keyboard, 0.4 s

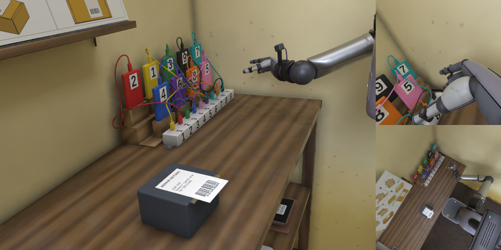R 183 268 1128, -91 16 38, 38 -8 92, 60, tips 12 -10 103, 13 88 104, 5 37 62, -8 33 56. Base. Camera 419, -3 38 93, 100 8 0

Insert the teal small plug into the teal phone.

> d12 f24 s33 q1 j1
